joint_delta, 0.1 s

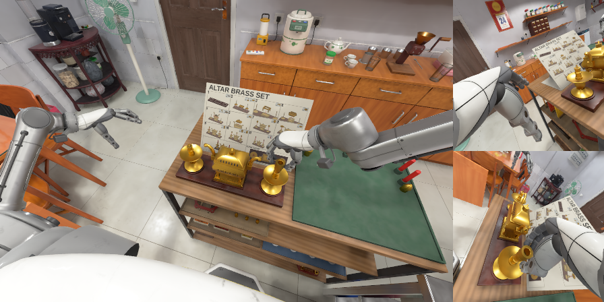R joints 107 52 -132 124 9 -11 90, 506 -42 176, 0 0 -100, 37 93 0, 36, tips 14 25 134, 26 77 135, 7 77 135, -11 43 71. L joints -13 48 34 114 93 -69 -20, 467 524 177, 25 -38 -89, -88 30 -38, 104, tips 9 10 133, 25 -112 135, 6 -113 135, -11 -113 131. Torso joints 800. Base. Camera 127 25 653, 60 19 -78, 30 -95 0

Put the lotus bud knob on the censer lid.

R527505492510513509502499t500501500i500500500m500500500r500500500
